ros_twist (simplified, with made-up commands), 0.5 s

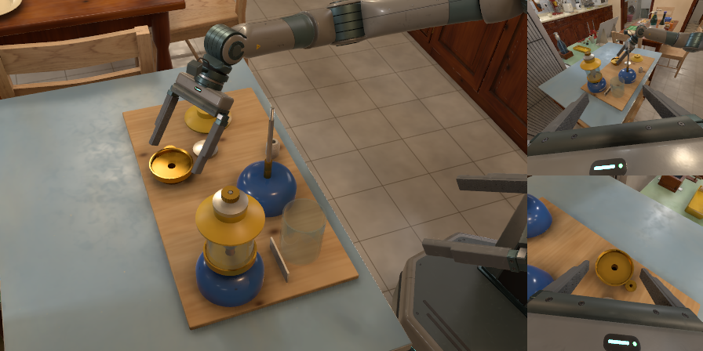R 815 -469 61, 59 21 -78, 32 -95 -1, 121. L 611 69 303, 35 -79 -51, -90 -44 7, 128. Camera 1146 358 929, -39 -57 -73, -85 52 5

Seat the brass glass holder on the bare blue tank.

right_twist: {linear: {x: 0.020, y: 0.008, z: -0.028}, angular: {x: 0.00, y: 0.00, z: 0.00}}
right_gripper: {position: 0.121}
left_twist: {linear: {x: 0.001, y: 0.000, z: 0.000}, angular: {x: 0.00, y: 0.00, z: 0.00}}
left_gripper: {position: 0.128}
